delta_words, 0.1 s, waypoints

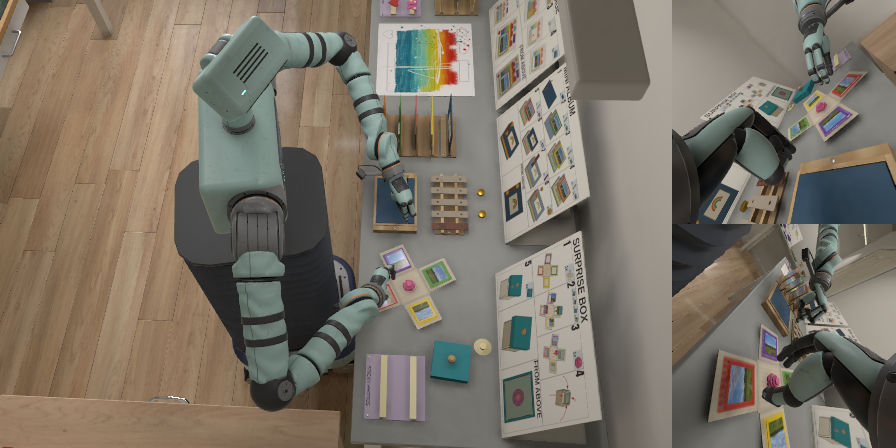R 41 1547 647, 33 94 10, 26 -19 95, 39, tips 13 13 104, 20 65 105, 5 66 105. L 98 1536 841, 18 91 -37, -42 41 81, 0, tips 18 -37 68, 15 -40 105, 5 -37 62. Base. Camera 1603, -5 88 47, 100 6 0

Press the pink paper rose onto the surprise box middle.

R left 40 down 6 near 18 tipaway 6 cw 6 tipright 4 close 1t500500500i500499500m500499500 L down 4 near 56 ccw 5t500500500i500500500m500500500 B500500500
